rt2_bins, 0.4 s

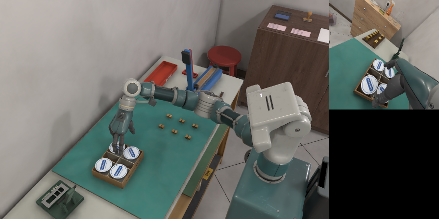R 576 -82 935, -5 2 -100, -6 100 2, 96, tips 15 -11 123, 24 105 124, 6 105 126, -10 40 66, -21 39 60. Base. Camera 93 513 1838, 33 -64 -69, -88 -47 1

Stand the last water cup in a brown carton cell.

0 159 125 161 126 121 128 0 128 128 128 128 128 128 128 128 128 128 128 128 128 128 128 128 128 128
